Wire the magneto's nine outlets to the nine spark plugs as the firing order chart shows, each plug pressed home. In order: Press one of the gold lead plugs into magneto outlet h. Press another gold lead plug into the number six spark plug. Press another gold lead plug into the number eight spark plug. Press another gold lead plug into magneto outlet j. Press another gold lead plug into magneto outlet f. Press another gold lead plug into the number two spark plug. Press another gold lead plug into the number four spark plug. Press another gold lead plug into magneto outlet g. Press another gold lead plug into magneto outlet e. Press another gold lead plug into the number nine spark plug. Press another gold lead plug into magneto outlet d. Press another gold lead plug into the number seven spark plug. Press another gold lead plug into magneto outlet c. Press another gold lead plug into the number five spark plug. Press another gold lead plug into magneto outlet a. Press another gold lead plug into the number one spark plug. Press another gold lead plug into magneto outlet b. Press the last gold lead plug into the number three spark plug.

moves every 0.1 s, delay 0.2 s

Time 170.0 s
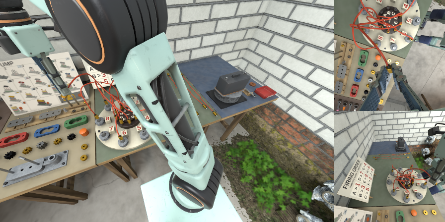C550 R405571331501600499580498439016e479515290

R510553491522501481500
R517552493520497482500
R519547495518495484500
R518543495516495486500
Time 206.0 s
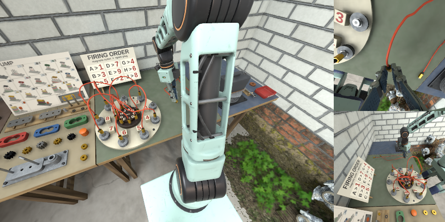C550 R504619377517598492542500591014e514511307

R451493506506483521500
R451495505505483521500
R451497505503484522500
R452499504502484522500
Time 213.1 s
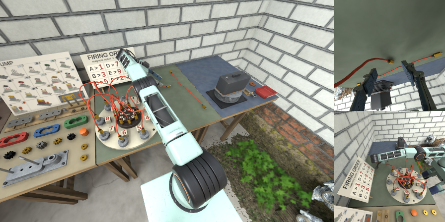C550 R486633434571569510487500599070e477583349

hold
hold
R502500501499496502462
R504500500499493503500
R505498497500492504500
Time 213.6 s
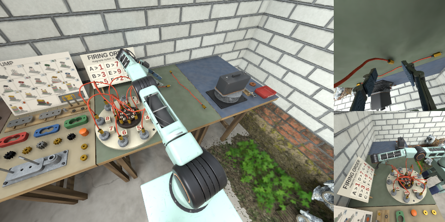C550 R486634434571570510486500599070e478578348

R504501497499491504500
R508502498498486505500
R514505498497481508500
R516509498497482508500
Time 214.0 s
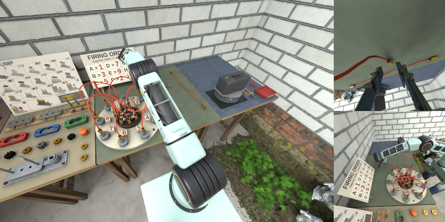C550 R488634433565573519472500596032e481556343

R516515501497487505500
R512516503498493503500
R509512504
R507509504
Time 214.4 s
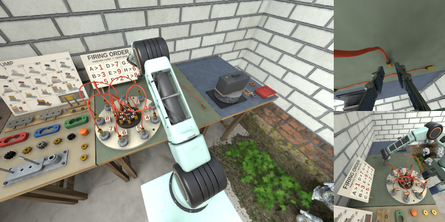C550 R495638433553579530450500587032e490544340

R507511504
R506510503
R504508502
R502505501
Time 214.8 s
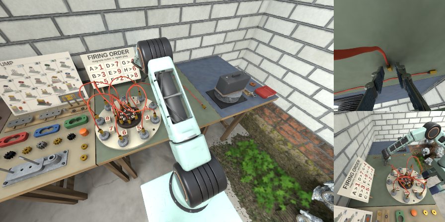C550 R498643435552580530450500586032e491546342

R501503501500500500468
hold
hold
hold
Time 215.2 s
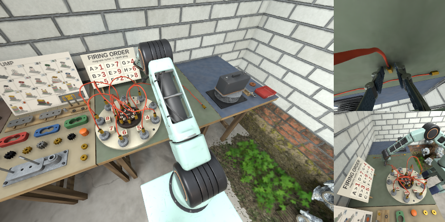C550 R499644436552580530450500587031e491547342

hold
hold
hold
hold
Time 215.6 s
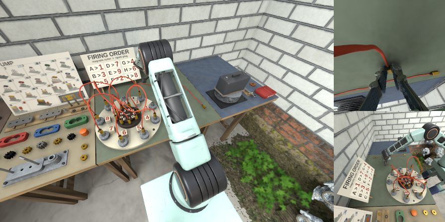C550 R499644436552580530450500587016e491547342

R496491499499500502500
R491480497497500504500
R482473492494500509500
R472475487491500515500
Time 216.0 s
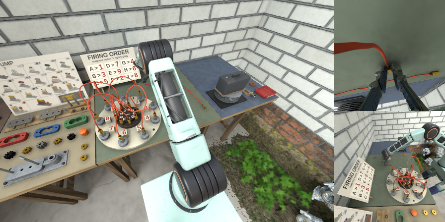C550 R498642435550581530450500587016e492545341

R464477484489500519500
R458479482488500521500
R454481481487500522500
R453482480486500523500
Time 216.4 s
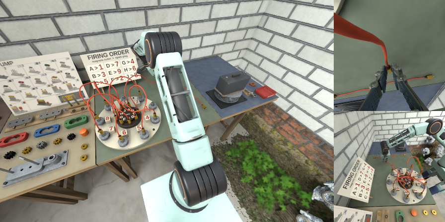C550 R485631429530594518450500586016e499540340

R453485480486500523500
R452486480486500524500
R452488480486500523500
R453489479486500523500
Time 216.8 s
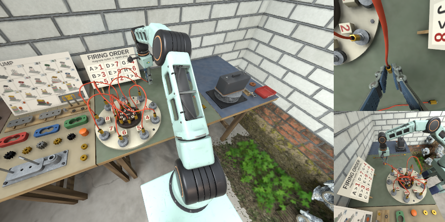C550 R464623421497600499449500586016e504543344

R455492478486500523500
R460494477487500522500
R467498476488499520500
R473501475489498518500
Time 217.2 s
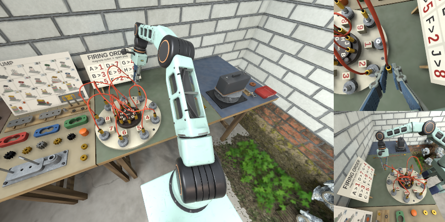C550 R444618412464591479449500586016e508548348

R480504477491498514500
R484507480493499510500
R488510486496499507500
R492511491498499504500
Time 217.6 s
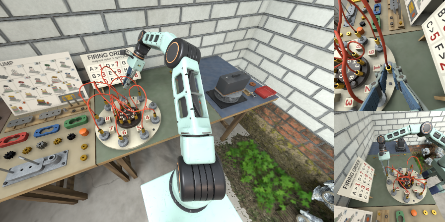C550 R433618401445576465447500585016e514551350

R496507496
R499503499499500500500
hold
hold
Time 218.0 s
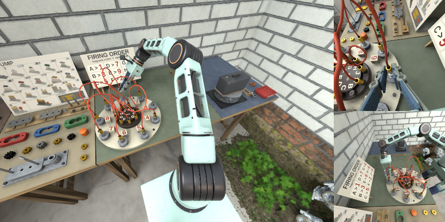C550 R430622398441572463446500584016e515552351

hold
R501502500
R502505500
R502506500
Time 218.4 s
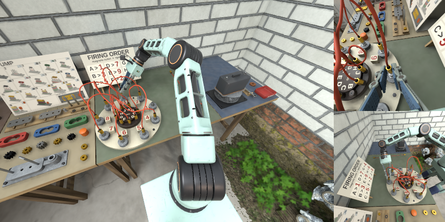C550 R430622398441572462446500584016e515552351

R501506501
R500507501
R500509500501500500500
R500512499501500499500
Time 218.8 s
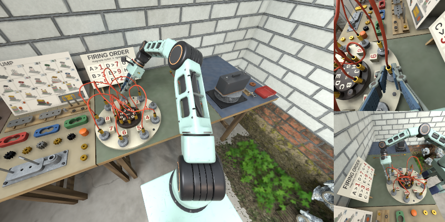C550 R431625398441572462446500584016e515554351

R501518499501500497500
R501521499502500496500
R502524499502500495500
hold
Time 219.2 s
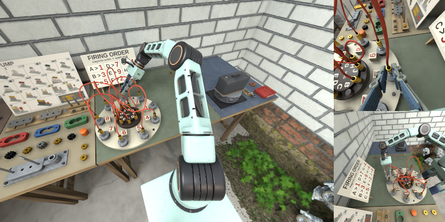C550 R430626399441572464446498584016e515553352

hold
hold
R501508500499500497500
R500499500498500498500
R500497500499500499500
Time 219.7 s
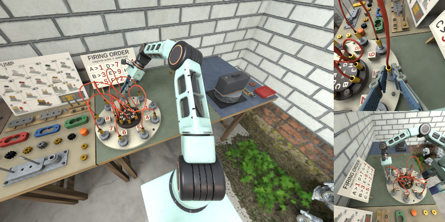C550 R430627399442573465446498584016e514553352

hold
hold
hold
R500500500
hold
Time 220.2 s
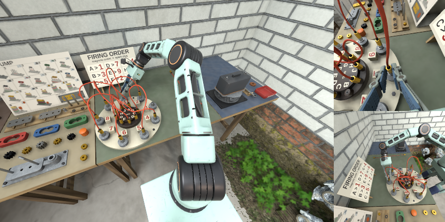C550 R431627398442573464446500584016e515553351

hold
hold
R500500500500500500510
R500500500500500500508
hold
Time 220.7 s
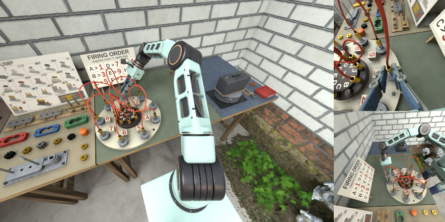C550 R431627398442573464446500584017e515553351

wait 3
R500500499
R499500497 B502498500
R498500494 B504496500
R498500492 B507494500
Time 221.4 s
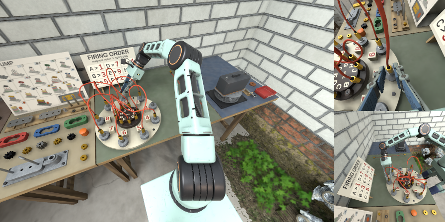C550 R431627398442573464446500584024e515553351

R497500489 B509493500
R497500489 B510492500
R497500488 B510491500
R496500488 B509491500
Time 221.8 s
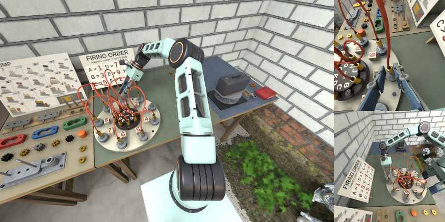C550 R429627394442573464447500584024e516549350

R496500488 B509492500
R496500490 B508493500
R497500493 B506495500
R499500496 B503497500
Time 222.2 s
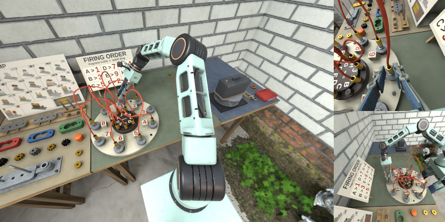C550 R428627389442573464447500585024e517546348

hold
R500499499
hold
R500500500
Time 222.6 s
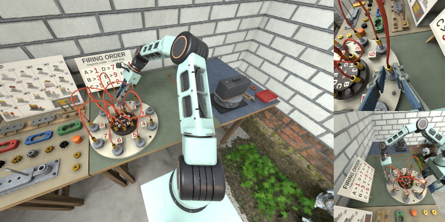C550 R427627387442573464446500584024e517545347

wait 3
R501499501
R507492505
R513484512501502499500
R518478522503505495500
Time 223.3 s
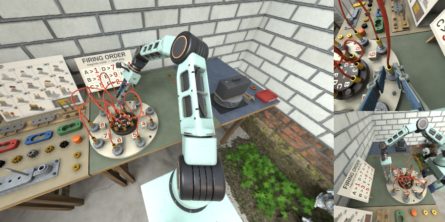C550 R428626387443573463446500584024e517545347

R522478529505509491500
R527483530506514487500
R533490527507518483500
R539494520507519481500
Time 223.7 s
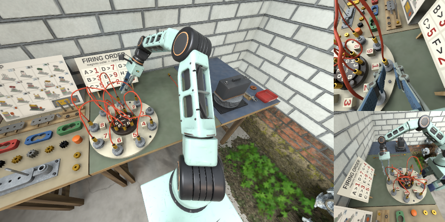C550 R437618398447580474456500590024e517538342

R543496514506519480500
R547498509504519480500
R548499505503519480500
R549501501501519480500
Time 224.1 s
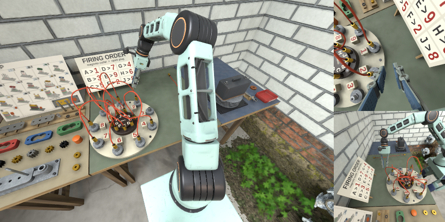C550 R454615406467594494483500599024e514527332

R549503498499520480500
R549506495498519481500
R549508493497519481500
R550509490495520481500
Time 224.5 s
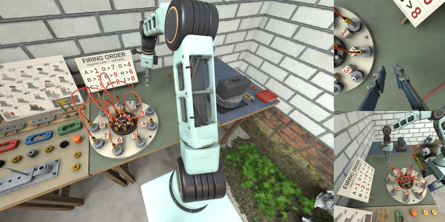C550 R476616406495600501513500599024e510523327

R549510488494520482500
R549511487492519483500
R548511486491519484500
R549512486491519485500
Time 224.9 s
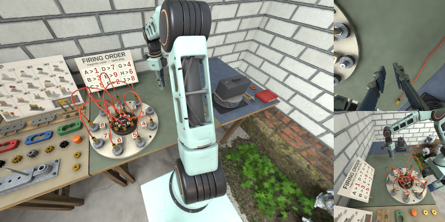C550 R498620401520597491542500591024e507526329

R549512486490519486500
R550512485488519486500
R548513485487519487500
R547513486487518488500
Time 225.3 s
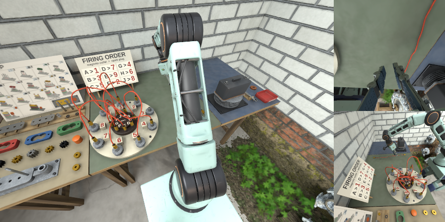C550 R519625395535588468567500574024e508534338

R545514487487516490500
R539514488488514492500
R534513488490512493500
R528513489492509494500
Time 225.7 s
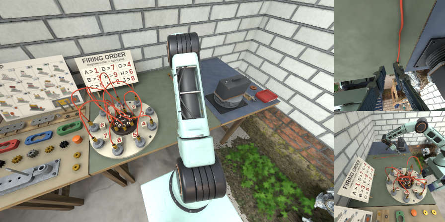C550 R539631389536573442584501554024e514549349

R522513491493507496500
R515513493495505498500
R509512494498502499500
R504506497499501499500
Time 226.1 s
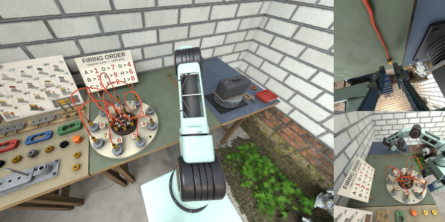C550 R551637385532563429591500542024e519560354

R501501499
hold
hold
R497500499501497500500
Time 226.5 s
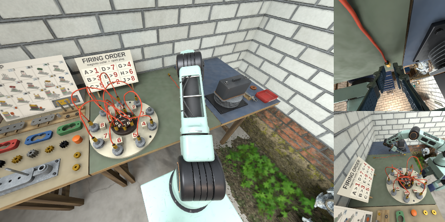C550 R552639384532561428592500540024e520561355

R495501497501495500500
R498504493
R504509489
R506510488
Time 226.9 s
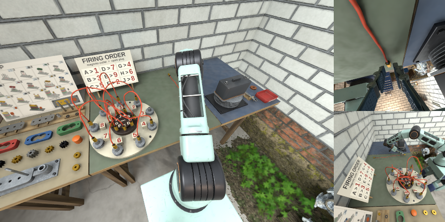C550 R551639383535562430590500544024e518558353

R505508490
R504507493
R502507496
R501504498
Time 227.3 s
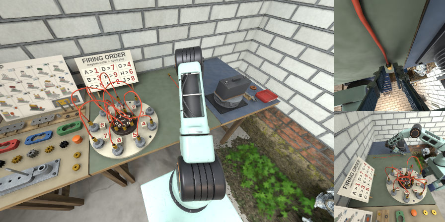C550 R553643378535562430590500544024e518556352

hold
R500502499500500500476
hold
hold
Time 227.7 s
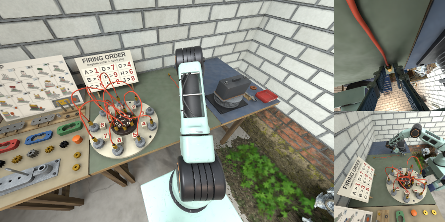C550 R554644377535562430590500544023e519556352

hold
hold
hold
hold
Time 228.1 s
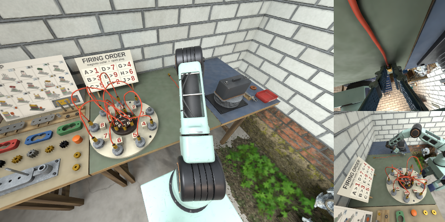C550 R554644377535562429590500544016e519556352

hold
hold
hold
R498491500501498501500
R493481499503496502500
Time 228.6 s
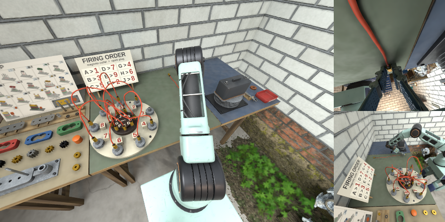C550 R554644377535562429590500544016e518556352

R484476498507492504500
R476478497510488506500
R470482496512484508500
R466485496514482511500
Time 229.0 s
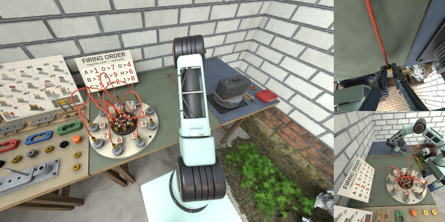C550 R547636376539570441584500555016e514540343

R463486496514481513500
R463487497513481514500
R463488498512481516500
R463488498510481517500
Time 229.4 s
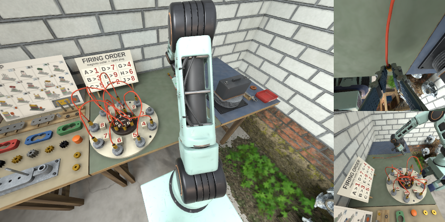C550 R532630374538587469564499577016e512520323

R463488498509481517500
R461488498508482518500
R460488498507482519500
R459488498506482519500
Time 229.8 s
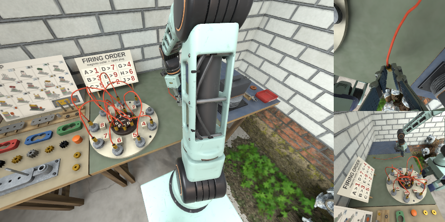C550 R515624373520598492539500592016e515510306

R457488498505483519500
R456487498503483519500
R455487498502484519500
R454489497501484520500
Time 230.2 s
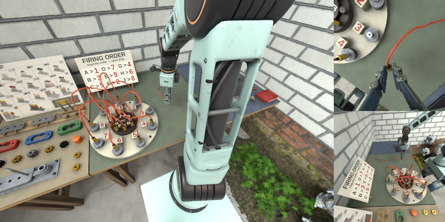C550 R496619372493600502513499599016e518507297

R453492495499484520500
R453495493498484519500
R455500490497484518500
R458504488497485517500
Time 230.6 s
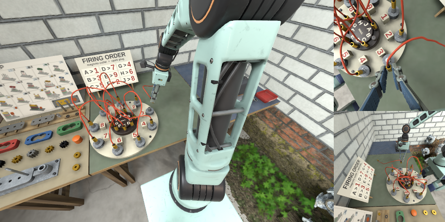C550 R475615370465594496489500599016e519507298

R464508487497487514500
R469510487496489512500
R475511489497491510500
R480512492498493507500
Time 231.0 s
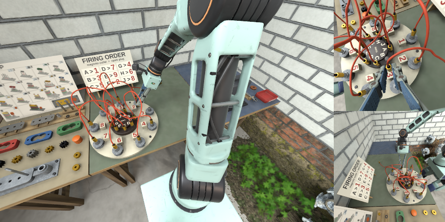C550 R459618365448584483469500595016e520511308

R486512494498496504500
R491511496499498502500
R496506498
R499501499500500501500
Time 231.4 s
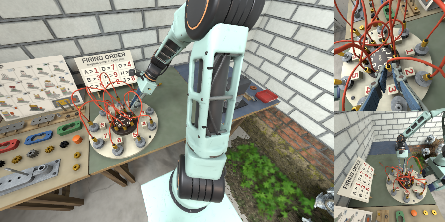C550 R452623362444579477462500592016e521514314

hold
R500500500
hold
hold
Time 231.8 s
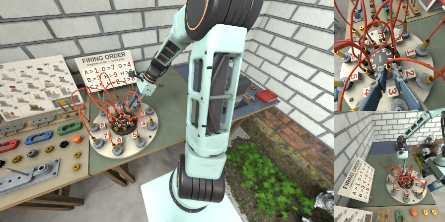C550 R452623362443579477462499592016e521514315

hold
hold
hold
R500504500
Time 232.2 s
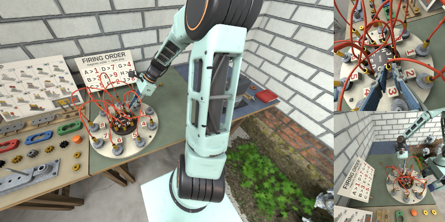C550 R452623362443579477462499592016e521514315

R500507501499500499500
R500508501
R500506500
R500507500
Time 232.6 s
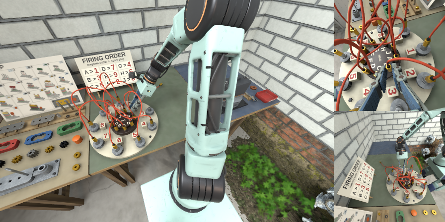C550 R452626362444579476462501592016e521516317

R500509500
R501511499500500499500
R501514499501500498500
R501515499501500497500
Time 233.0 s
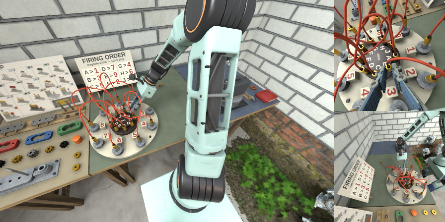C550 R452628362443579476462500592016e521517319

R501515499501500496500
hold
hold
R500507499500500497500
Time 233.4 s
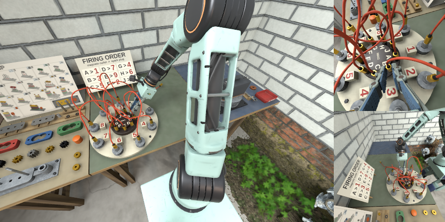C550 R451629363443579477462499592016e520517320

R500500500499500499500
R500499500
hold
hold
